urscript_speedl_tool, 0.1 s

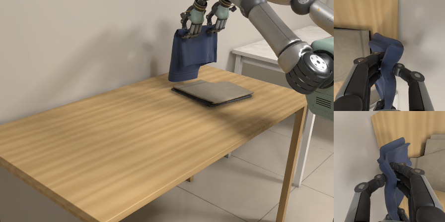R 240 439 2094, -31 88 36, 58 47 -66, 5, tips 0 -8 142, 23 9 145, 0 15 146, -23 9 145. L 114 445 1982, -30 89 35, -58 -47 67, 4, tips 0 8 142, 23 -10 145, 0 -14 146, -23 -9 145. Base. Camera 721, 2 39 92, 100 -6 0

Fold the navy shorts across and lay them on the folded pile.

speedl(in_tool([0.000, 0.000, 0.000, 0.00, 0.00, 0.00]), a=5) # right
rq_move(255) # right
set_thumb([0.000, 0.000, 0.000]) # right
set_index([0.000, 0.000, 0.000]) # right
set_middle([0.000, 0.000, 0.000]) # right
set_ring([0.000, 0.000, 0.000]) # right
speedl(in_tool([0.000, 0.000, 0.000, 0.00, 0.00, 0.00]), a=5) # left
rq_move(255) # left
set_thumb([0.000, 0.000, 0.000]) # left
set_index([0.000, 0.000, 0.000]) # left
set_middle([0.000, 0.000, 0.000]) # left
set_ring([0.000, 0.000, 0.000]) # left
set_base([0.000, 0.000, 0.00])
